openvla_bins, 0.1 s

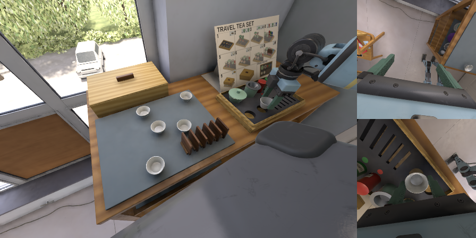R 377 -76 543, 1 63 77, -6 77 -63, 56. L -488 90 124, 0 63 78, 87 -39 31, 110. Base. Head -30 51. Camera 446, 0 -63 -78

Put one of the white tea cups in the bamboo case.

129 130 131 128 128 128 107 128 128 128 128 128 128 255 128 128 128 128 128
